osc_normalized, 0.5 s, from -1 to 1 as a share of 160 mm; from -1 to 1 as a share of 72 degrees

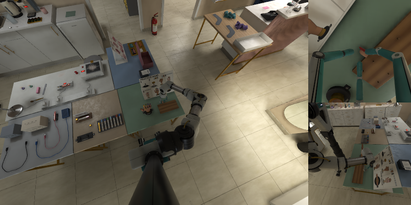R 509 -303 47, 0 0 -100, -99 -17 0, 32, tips 0 -23 199, 19 11 199, -19 11 199. Base. Camera 31 -30 1235, 37 -13 -92, -34 -94 0

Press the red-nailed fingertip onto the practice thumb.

[0.003, -0.013, -0.173, -0.007, 0.002, -0.017, 0.63, 0.000, 0.000, 0.000, 0.000, 0.000, 0.000, 0.000, 0.000, 0.000, 0.000, 0.000, 0.000]
